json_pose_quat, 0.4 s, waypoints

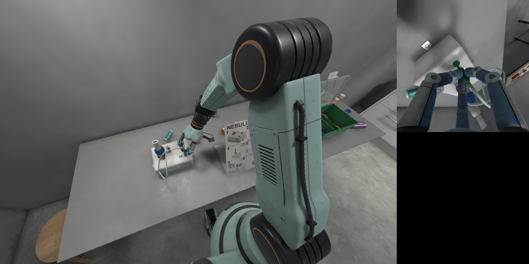R 349 197 131, -30 43 -85, -49 70 52, 7, tips 0 -9 145, 12 5 146, -12 5 146. Base. Camera 41 196 730, 56 -11 -82, -20 -98 0
{"arm": {"position": [0.349, 0.197, 0.131], "rotation": [0.079, 0.289, -0.918, -0.259], "gripper": 0.007, "thumb": [0.000, -0.009, 0.145], "index": [0.012, 0.005, 0.146], "middle": [-0.012, 0.005, 0.146]}, "base": [0.000, 0.000, 0.000]}

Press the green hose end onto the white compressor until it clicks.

{"arm": {"position": [0.350, 0.197, 0.128], "rotation": [0.077, 0.290, -0.917, -0.262], "gripper": 0.000, "thumb": [0.000, -0.002, 0.141], "index": [-0.006, 0.000, 0.136], "middle": [0.006, 0.000, 0.136]}}
